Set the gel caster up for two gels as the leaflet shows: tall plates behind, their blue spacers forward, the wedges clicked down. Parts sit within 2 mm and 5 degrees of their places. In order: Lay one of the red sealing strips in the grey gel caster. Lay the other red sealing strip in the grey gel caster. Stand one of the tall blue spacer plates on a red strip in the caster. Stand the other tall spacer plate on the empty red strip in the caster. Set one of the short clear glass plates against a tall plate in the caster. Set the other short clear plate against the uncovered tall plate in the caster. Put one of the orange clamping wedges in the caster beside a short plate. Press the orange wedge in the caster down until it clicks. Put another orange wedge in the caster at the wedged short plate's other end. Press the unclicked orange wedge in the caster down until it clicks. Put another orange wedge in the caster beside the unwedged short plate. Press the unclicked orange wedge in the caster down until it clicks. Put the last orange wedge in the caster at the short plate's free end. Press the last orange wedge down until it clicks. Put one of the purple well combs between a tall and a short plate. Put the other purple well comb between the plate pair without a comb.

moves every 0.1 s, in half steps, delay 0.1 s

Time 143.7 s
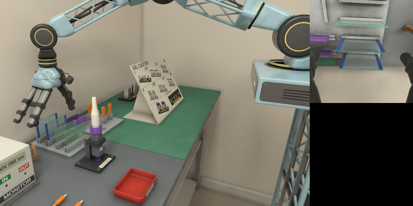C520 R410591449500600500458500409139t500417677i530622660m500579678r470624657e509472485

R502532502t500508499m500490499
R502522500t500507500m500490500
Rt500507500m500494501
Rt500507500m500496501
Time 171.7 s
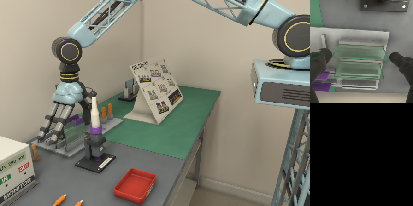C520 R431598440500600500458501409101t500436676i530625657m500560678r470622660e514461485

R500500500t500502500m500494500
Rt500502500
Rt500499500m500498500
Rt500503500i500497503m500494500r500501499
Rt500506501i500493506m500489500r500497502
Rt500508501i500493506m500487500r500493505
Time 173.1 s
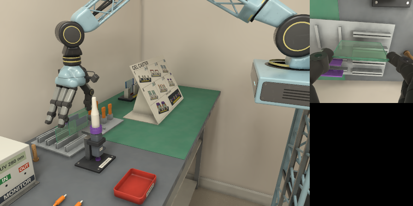C520 R432585453500600501458500409095t500438676i530604672m500556678r470602674e521452493

R512490614e532494563
R513494616
R515496617i500496501
R517496617
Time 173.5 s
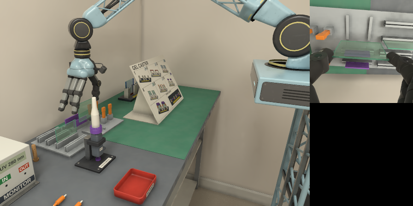C520 R435583476500600500459500409095t500438676i530597675m500556678r470602674e528451506

R519496615500498500500
R521494616e537502558
R525494615e539502558
R527494615e539502556
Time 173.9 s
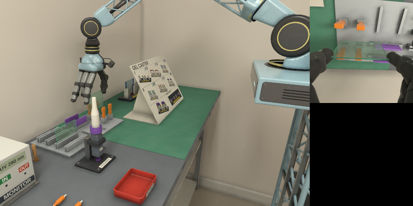C520 R439582499500600500459500409095t500438676i530594676m500556678r470602674e536451517

R530496612502500500500e540500552
R532496612
R534496612
R536494611
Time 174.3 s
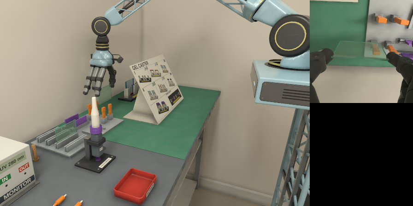C520 R445581522500600500460500408095t500438676i530594676m500556678r470602674e544451528

R540494611500498500500
R542494610
R542494608e545510547
R542494608
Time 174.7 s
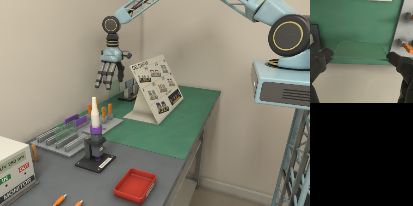C520 R453580544500600500461500408095t500438676i530594676m500556678r470602674e553452537

R542496608
R542494608
R542494608
R540494611e538520540
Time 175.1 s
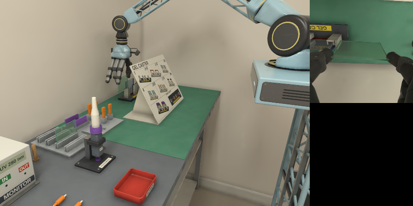C520 R461579566500600500461500408095t500438676i530594676m500556678r470602674e561454545

R542496610502498500500
R542496608
R540494609
R540494607500500500500
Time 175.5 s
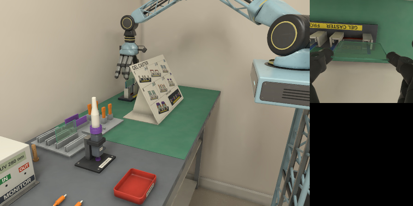C520 R469578588500600500462500408095t500438676i530594676m500556678r470602674e568459552

R542496610e528536533
R542494608
R542494606
R539494603
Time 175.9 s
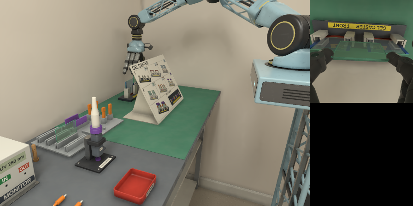C520 R478577610500600500462500408095t500438676i530594676m500556678r470602674e573466558

R533504583
R520514555502498500500
R509518525
R501510506
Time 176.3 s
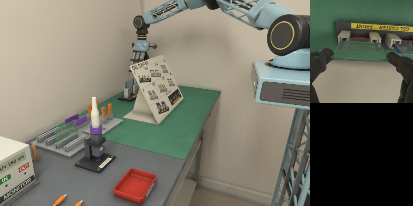C520 R483579623500600500462500407095t500438676i530594676m500556678r470602674e573472561

R500502500
hold
hold
hold
hold
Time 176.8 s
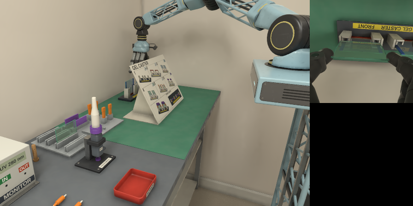C520 R483579623500600500462500407095t500438676i530594676m500556678r470602674e573472561

hold
R502500498
hold
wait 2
R492504503496500503500
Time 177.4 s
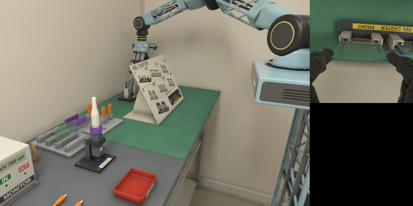C520 R483580622500600501462500407095t500438676i530594676m500556678r470602674e574472561

R487510506497500505500
R489520506
R492524501
R498530498
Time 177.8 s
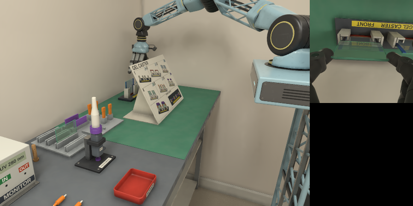C520 R481582623498600499462498407095t500438676i530594676m500556678r470602674e572476562

R500538498
R500544500e500530510
R498542500e500532510
R500536500e499524506
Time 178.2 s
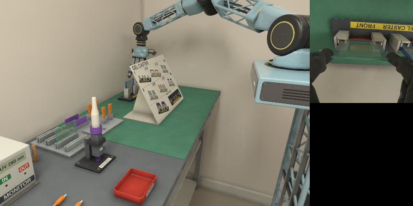C520 R481589623498600499462498407095t500438676i530594676m500556678r470602674e572480563

R500530500e496516503
R500518500e500506500
hold
hold
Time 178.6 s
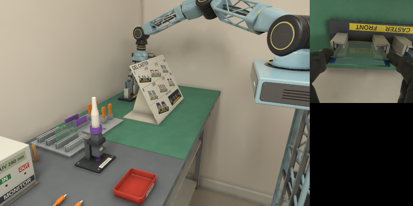C520 R481595623498600499462498407095t500438676i530594676m500556678r470602674e572483563

hold
Rt500504500m500493500r500503498
Rt500499500m500500501r500501500
Rm500501500
Rt500499500
